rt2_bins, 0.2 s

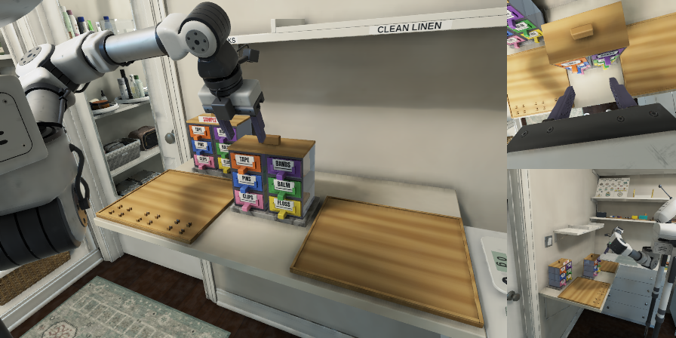R 611 -111 262, 43 0 -90, 1 -100 0, 64. Base. Camera 89 -408 456, 80 43 -42, 45 -89 -8

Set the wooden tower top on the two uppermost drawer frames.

1 128 128 128 128 128 128 106 128 128 128
